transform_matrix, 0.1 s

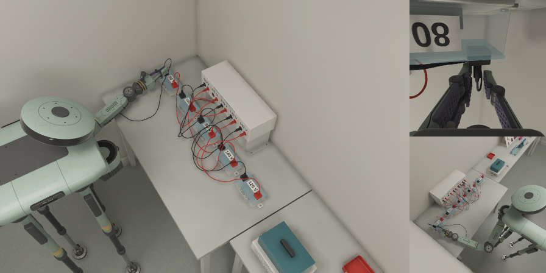R 759 504 95, 97 20 10, -20 98 -2, 19. Base. Camera 164 -962 1669, 29 49 -82, 86 -52 0
matrix: 0.105 -0.201 0.974 0.759 0.004 0.979 0.201 0.504 -0.994 -0.017 0.104 0.095; gripper: 0.019
base: 0.000 0.000 0.000

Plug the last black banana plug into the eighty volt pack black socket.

matrix: 0.104 -0.200 0.974 0.757 0.003 0.980 0.200 0.503 -0.995 -0.018 0.103 0.096
